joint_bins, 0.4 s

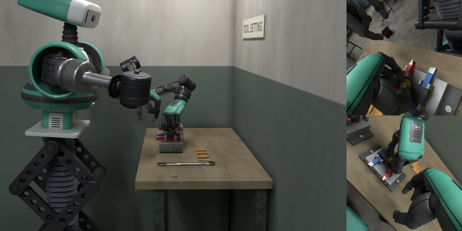R joints 83 30 -80 133 59 -98 83, 316 13 145, -17 -4 -98, 95 25 -18, 24, tips 15 20 124, 15 74 126, 6 43 74, -10 40 66, -22 39 60. L joints 50 33 -45 95 92 -100 -75, 410 97 72, 0 0 -100, 58 81 0, 10, tips 18 -28 107, 18 -63 109, 7 -44 64, -10 -42 57, -22 -41 52. Torso joints 307. Base. Camera 374 -1639 442, 3 98 -17, 100 -3 0

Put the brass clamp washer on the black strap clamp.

128 128 128 128 128 128 128 73 128 124 128 128 133 128 128 128 128 128 128 128 128 128 128 128 128 128 127 127 128 127 0 128 128 128 128 128 128 128 128 128 128 128 128 128 128 128 128 128 128 128
